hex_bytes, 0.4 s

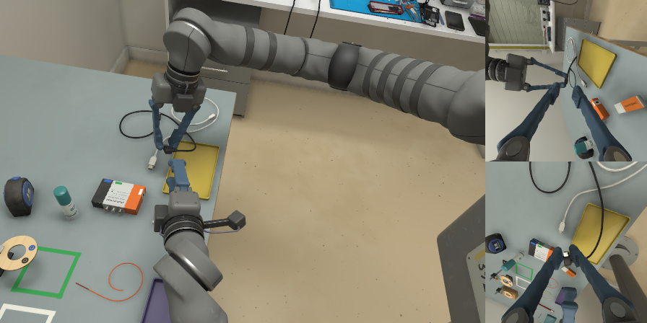R -105 593 535, -21 97 -15, 90 25 35, 14. L -70 569 428, -19 31 93, -10 94 -33, 27. Camera 1500, 9 77 64, 99 -11 0

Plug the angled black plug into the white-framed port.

70A8487BC8447E99B3F2B8007FB93B8137C3882C74
